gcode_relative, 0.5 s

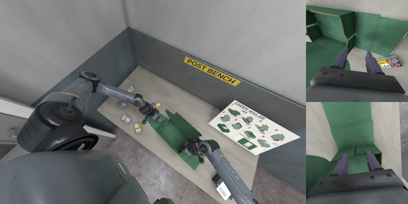R 387 -125 89, 0 1 -100, -100 -4 0, 53. L 381 178 112, 32 -38 -87, 8 92 -38, 54. Base. Camera 199 44 941, 26 30 -92, 76 -65 0

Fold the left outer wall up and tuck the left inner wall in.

T1 G91 G1 X-0.5 Y-0.7 Z-3.1 A0.0 B0.0 C0.0 S54.4
T2 G91 G1 X-7.9 Y68.4 Z-36.8 A12.9 B10.7 C3.6 S6.0
